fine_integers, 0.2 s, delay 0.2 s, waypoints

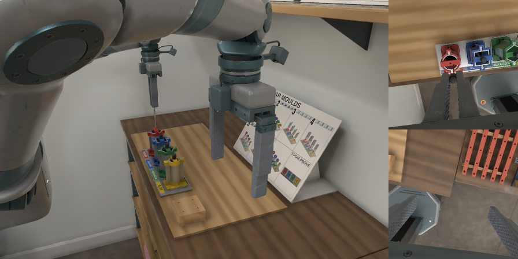R 454 -361 342, 0 0 -100, 0 -100 0, 128. L 527 352 236, 0 0 -100, -8 -100 0, 13. Base. Camera 187 -776 638, 38 83 -41, 91 -42 -2
45447,-36120,34161,-31404,-5,31,12800,52678,35205,23620,-31375,1254,-3,1254,0,0,0

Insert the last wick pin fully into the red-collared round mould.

45440,-36072,34183,-31406,-2,5,12800,52708,36062,23389,-31274,1250,-247,853,16,48,-2
